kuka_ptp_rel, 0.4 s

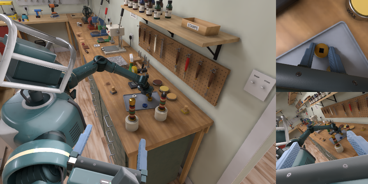R joints 26 65 45 117 -38 82 6, 258 -299 488, 34 94 -7, 90 -35 -26, 110. L joints 91 48 -114 73 -116 60 83, 613 426 20, 37 36 -86, 70 -72 0, 32. Torso joints 416. Base. Camera 235 -525 778, 24 77 -59, 96 -27 3

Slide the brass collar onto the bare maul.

R: PTP_REL {A1 -0.02, A2 -0.09, A3 0.19, A4 -0.01, A5 0.02, A6 0.13, A7 0.08}
L: PTP_REL {A1 3.06, A2 1.41, A3 1.01, A4 3.06, A5 0.68, A6 3.06, A7 -1.59}
L: GRIP(26.0)
